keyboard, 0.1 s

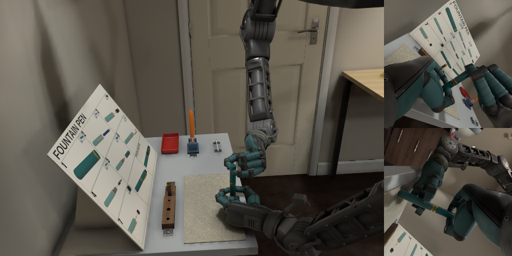R 66 445 653, -87 2 -50, 49 -13 -86, 1, tips 13 34 106, 19 56 108, 7 45 63, -10 43 56. L 73 510 672, -19 0 98, 98 -1 19, 3, tips 18 -34 106, 18 -58 108, 6 -45 63, -10 -43 56. Base. Camera 559, -2 44 90, 100 6 0

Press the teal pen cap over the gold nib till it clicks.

R> r2 x1 L> x3
